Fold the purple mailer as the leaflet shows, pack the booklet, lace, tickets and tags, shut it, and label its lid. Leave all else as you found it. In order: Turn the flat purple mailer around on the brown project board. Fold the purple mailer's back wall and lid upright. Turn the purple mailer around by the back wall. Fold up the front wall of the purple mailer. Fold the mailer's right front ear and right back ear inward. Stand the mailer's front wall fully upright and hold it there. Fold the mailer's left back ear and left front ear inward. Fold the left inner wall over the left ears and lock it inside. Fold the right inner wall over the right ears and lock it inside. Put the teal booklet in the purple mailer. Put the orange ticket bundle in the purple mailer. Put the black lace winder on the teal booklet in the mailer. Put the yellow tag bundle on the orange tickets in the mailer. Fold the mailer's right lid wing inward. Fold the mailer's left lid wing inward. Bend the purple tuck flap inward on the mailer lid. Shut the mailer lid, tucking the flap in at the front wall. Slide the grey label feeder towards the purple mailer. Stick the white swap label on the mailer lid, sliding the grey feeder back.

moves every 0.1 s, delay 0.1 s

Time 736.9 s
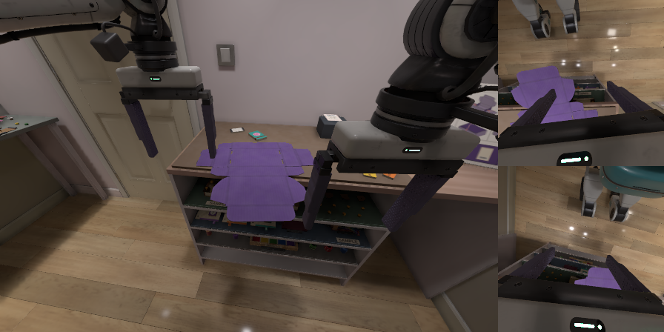C536 R543563294500600500400500502128e613508270 L462552332500600500400500502128e408498281

hold
R500497500 L500497500
R500490500e500491500 L500490500e500491500
R500482500e500482500 L500482500e500482500
R500477500e500478500 L500477500e500478500
R500477500e500478500 L500477500e501478500
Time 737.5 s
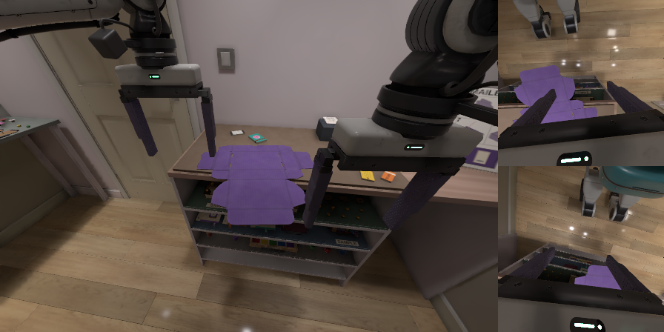C536 R543562295500600500400500502128e613509270 L462551332500600500400500502128e408499281

R500479500e500479500 L500479500e500479500
R500485500e501481500 L500485499e499481500
R500493500 L500493500e499490500
R500499500
hold
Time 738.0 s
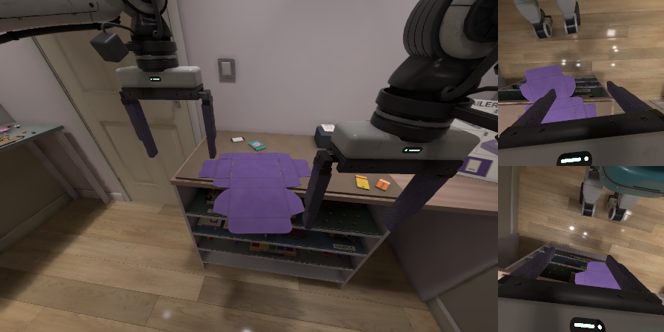C536 R543563295500600500400500502128e613507270 L462552332500600500400500502128e408498281

hold
hold
B504500498
B514500493
B529500486
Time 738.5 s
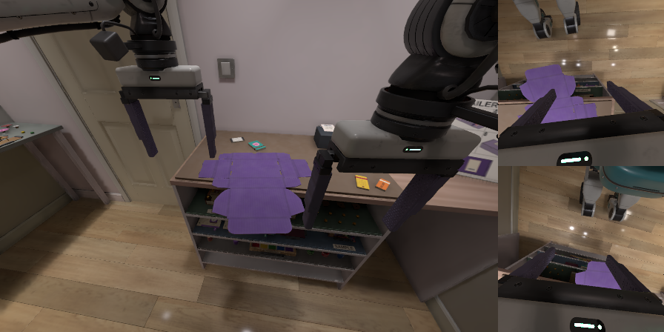C536 R543563295500600500400500502128e613508270 L462552332500600500400500502128e408498281

B543499480
B553499475
L501501501 B557499473
B556499474
B550498476
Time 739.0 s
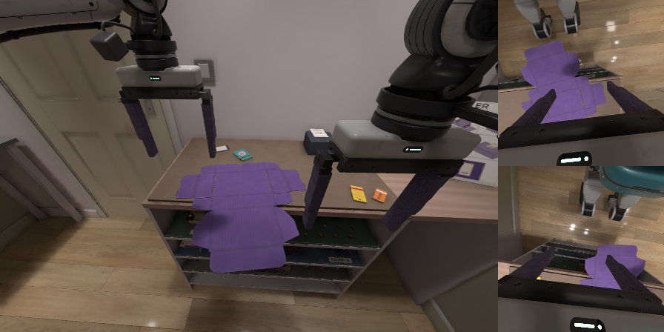C536 R543563294500600500400500502128e613507268 L462552332500600500400500502128e408498277

B540499481
B526500487
B511500494
hold
hold
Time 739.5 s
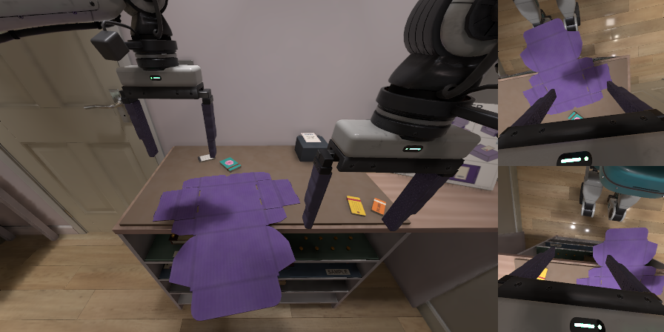C536 R543563294500600500400500502128e613507270 L462552332500600500400500502128e409498281

hold
hold
hold
hold
R500503507500504500500 L500501499500496499500
R499507516500510500500 L500503499500490499500
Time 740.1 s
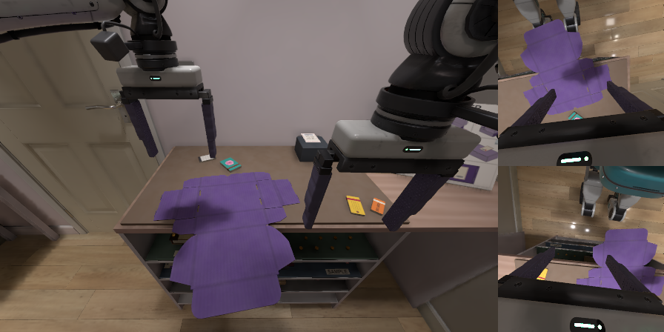C536 R543563294500600500400500502128e613507270 L462552332500600500400500502128e408498281

R498513528500518500500 L500506498500483498500
R498518539501524500500 L500507497501477497500
R497521546502528501500e487504515 L500508497501473496500
R497522549502530501500e485503515 L501509497500471496500
R497523550501531501500 L501509496500471496500
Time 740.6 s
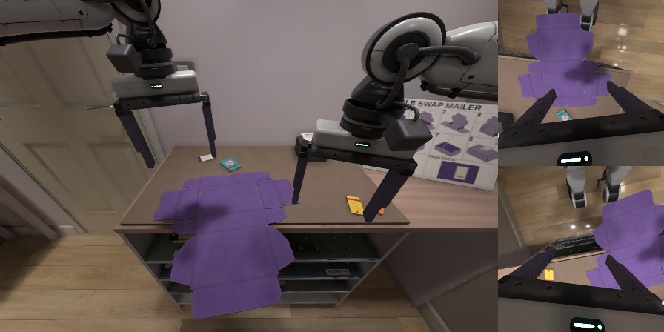C536 R542571311500600501407499537128e608510276 L462555331504600502406505468128e405499279

R497523550501531500500 L500510496501471496500e491497491
R497523550502532500500 L500509496501470496500e491495490
R497522551503532501500 L501509496500470496500e492497491
R497523551502531502500 L501509496500470495500e492498492
R497523549502530501500 L500509496499471495500e492499492
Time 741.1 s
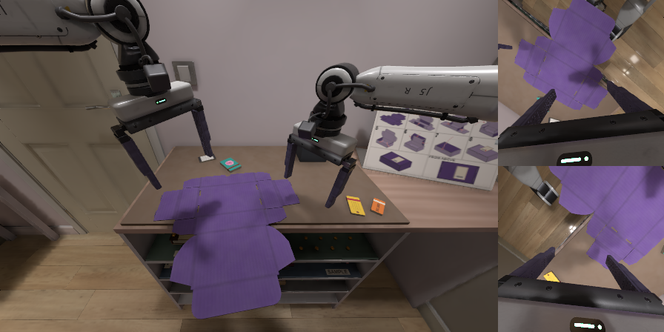C536 R540583338500600502444498583128e596514287 L463560329509599507438512422128e400497275

R497523541502525501500 L500508496498471494500e492499492
R498524532502519501500 L500509496498471493500e492500492
R499522520502512501500 L501509497498471493500e492500492
R499518509501506500500 L501509497497471493500e493499493
R500511503 L501509496497471493500
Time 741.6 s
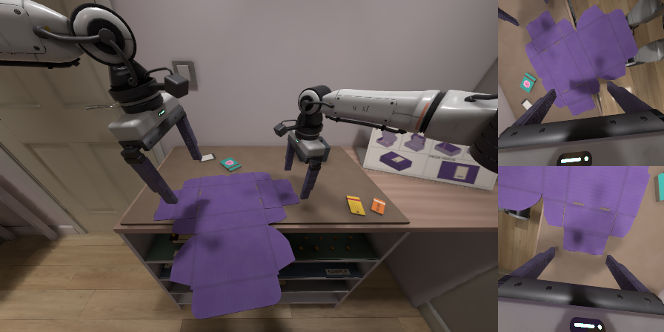C536 R539596358499600503482496598128e583522295 L463565327516598512490513401128e396496270

R500506501 L500509496498471494500
L500509496498472494500e491505495
L501508497498475494500e491508497
L500506498498481495500
L500503498499488497500
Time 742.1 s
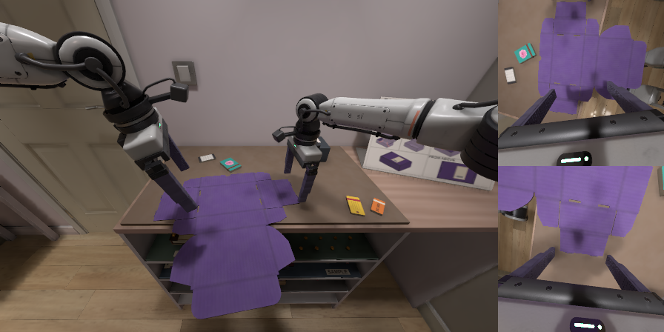C536 R539599358499600504484496599128e583524295 L463570325520596517543507410128e391498267

L500501499499494499500
hold
hold
hold
R500503500
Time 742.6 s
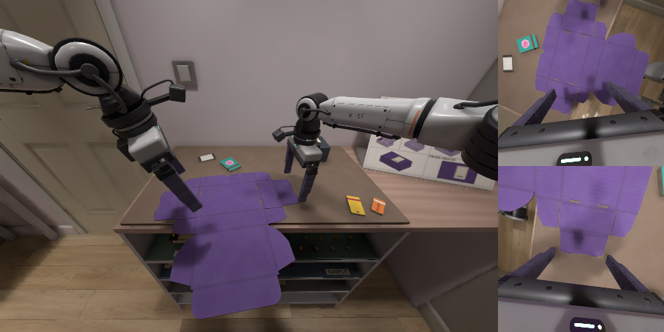C536 R539599358499600504484496599128e583523295 L463571325521596518553504415128e391498266

R499507500
R499511500
R499513501
R500512502
R500508502
